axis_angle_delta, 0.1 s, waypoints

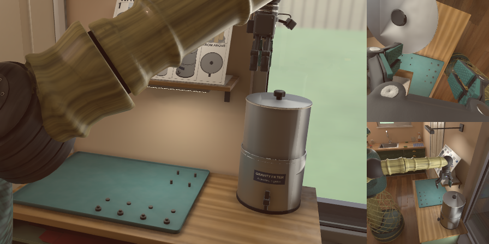R 820 -410 464, -2 1 -100, -100 -9 2, 101. Base. Camera -293 -593 631, 89 33 -30, 36 -93 3

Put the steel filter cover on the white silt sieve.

done
